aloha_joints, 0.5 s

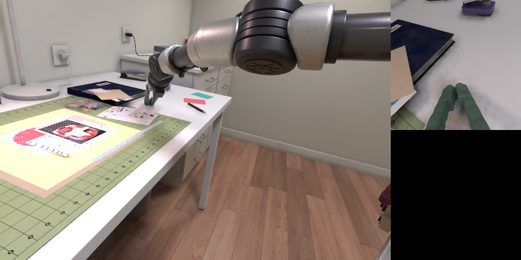R joints 59 94 -64 40 54 23 23, 158 -870 769, -22 -72 -66, -96 29 0, 0. Torso joints 174. Camera 566 -112 1036, -61 -69 -39, -78 61 13
[1.022, 1.639, -1.114, 0.705, 0.950, 0.406, 0.409, 0.00, 0.174]

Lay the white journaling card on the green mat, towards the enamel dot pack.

[1.124, 1.438, -0.609, 0.944, 1.081, 0.118, -0.327, 0.00, 0.174]
